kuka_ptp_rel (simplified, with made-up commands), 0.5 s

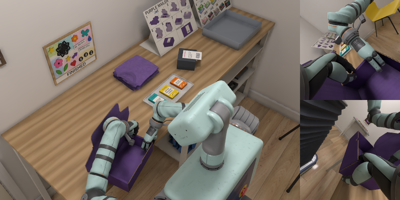R joints 27 44 -32 109 101 -84 -23, 387 -134 824, 0 5 -100, 0 100 5, 19, tips 13 24 104, 19 54 105, 4 58 105. L joints 56 16 -47 90 81 -78 7, 455 -101 895, 2 -9 -100, -20 98 -9, 9, tips 13 -30 104, 18 -49 105, 3 -55 109. Torso joints 256. Base. Camera -118 451 1974, 45 -52 -73, -76 -65 0

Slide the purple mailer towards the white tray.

R: PTP_REL {A1 -0.02, A2 -0.01, A3 0.00, A4 -0.04, A5 0.00, A6 0.01, A7 -0.06}
R: GRIP(19.8)
R: SET_index({index_x -1.0, index_y 0.5, index_z 0.0})
L: PTP_REL {A1 -1.26, A2 0.09, A3 -0.52, A4 1.82, A5 -4.99, A6 0.62, A7 5.87}
L: GRIP(6.3)
L: SET_middle({middle_x -0.1, middle_y 1.1, middle_z -0.6})
